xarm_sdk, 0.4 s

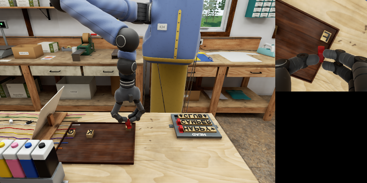R 754 -112 91, -1 0 -100, -57 82 0, 6, tips 0 -16 159, 15 13 161, -15 13 161. Base. Camera 1360 93 554, -87 -23 -44, -25 97 0
arm.set_servo_cartesian([754.1, -111.5, 91.2, 180.0, -0.4, -145.2])
arm.set_gripper_position(36)
arm.move_thumb(0.0, -15.8, 159.1)
arm.move_index(15.2, 13.2, 160.6)
arm.move_middle(-15.2, 13.2, 160.5)
base.move(0.0, 0.0, 0.0)

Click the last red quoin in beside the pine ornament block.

arm.set_servo_cartesian([713.0, -63.9, 113.2, 180.0, -0.3, -111.5])
arm.set_gripper_position(0)
arm.move_thumb(0.0, -3.7, 151.1)
arm.move_index(15.2, 3.2, 154.6)
arm.move_middle(-15.2, 3.2, 154.5)
